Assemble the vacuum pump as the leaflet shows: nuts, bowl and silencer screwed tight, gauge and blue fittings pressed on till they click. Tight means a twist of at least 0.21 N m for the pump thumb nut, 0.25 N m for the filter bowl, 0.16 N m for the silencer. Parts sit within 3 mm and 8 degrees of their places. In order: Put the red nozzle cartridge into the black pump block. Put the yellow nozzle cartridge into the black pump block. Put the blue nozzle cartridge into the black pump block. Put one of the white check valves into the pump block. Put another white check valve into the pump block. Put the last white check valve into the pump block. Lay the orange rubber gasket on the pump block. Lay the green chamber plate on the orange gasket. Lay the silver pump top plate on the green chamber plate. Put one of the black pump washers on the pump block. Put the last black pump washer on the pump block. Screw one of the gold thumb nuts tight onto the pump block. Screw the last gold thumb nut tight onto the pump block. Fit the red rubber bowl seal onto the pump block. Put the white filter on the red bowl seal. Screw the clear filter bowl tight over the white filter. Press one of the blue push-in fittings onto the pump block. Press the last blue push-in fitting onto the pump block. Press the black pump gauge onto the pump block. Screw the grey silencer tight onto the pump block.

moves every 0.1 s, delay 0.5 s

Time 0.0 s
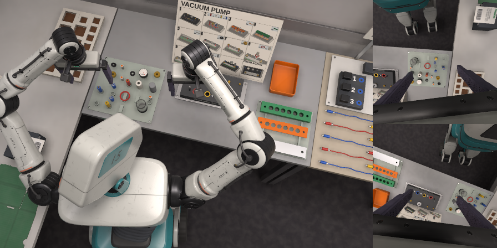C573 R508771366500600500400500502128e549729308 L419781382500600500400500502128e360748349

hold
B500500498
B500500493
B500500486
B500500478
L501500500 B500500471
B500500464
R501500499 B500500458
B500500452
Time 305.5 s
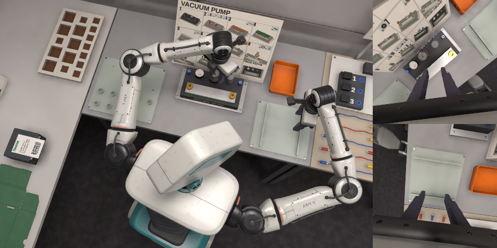C573 R611827358500600500524500597056e627777287 L529811397501600501566500425036e457764391

hold
hold
hold
hold
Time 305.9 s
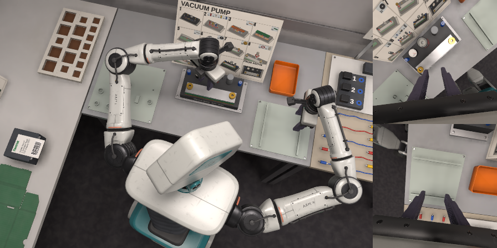C573 R611827358500600500524500597056e627777287 L520809391501600501566500425036e447761390

hold
L500500499
hold
hold
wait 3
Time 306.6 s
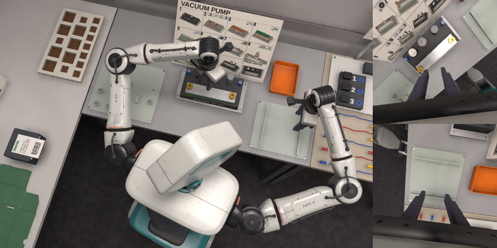C573 R611827358500600500524500597056e627777287 L520809391500600500566500425036e447761390

hold
hold
hold
hold
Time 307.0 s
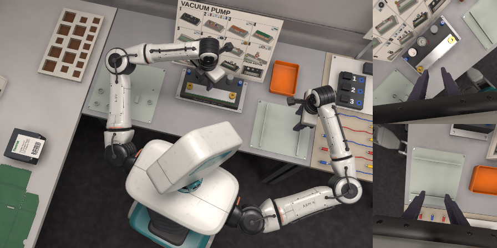C573 R611827358500600500524500597056e627777287 L520809391500600500566500425036e447761390

hold
hold
hold
hold
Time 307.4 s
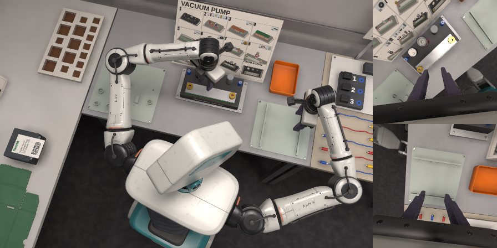C573 R611827358500600500524500597056e627777287 L520809391500600500566500425036e447761390

done
